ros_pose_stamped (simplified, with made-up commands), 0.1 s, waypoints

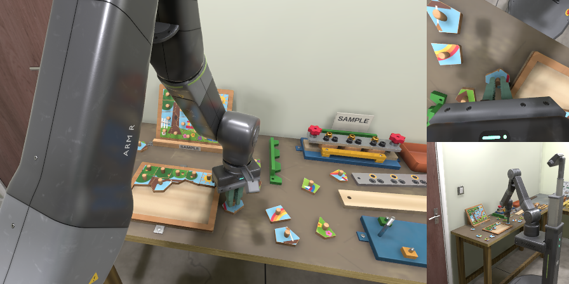R 446 -182 827, 0 0 -100, -50 87 0, 11. Base. Camera 27 -186 1331, 79 12 -60, 16 -99 2
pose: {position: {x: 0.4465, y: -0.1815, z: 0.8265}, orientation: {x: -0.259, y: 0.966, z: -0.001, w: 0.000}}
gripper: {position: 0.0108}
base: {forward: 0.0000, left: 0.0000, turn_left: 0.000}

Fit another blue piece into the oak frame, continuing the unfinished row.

pose: {position: {x: 0.4465, y: -0.1815, z: 0.8415}, orientation: {x: -0.259, y: 0.966, z: -0.002, w: -0.005}}
gripper: {position: 0.0000}
base: {forward: 0.0003, left: 0.0000, turn_left: 0.000}
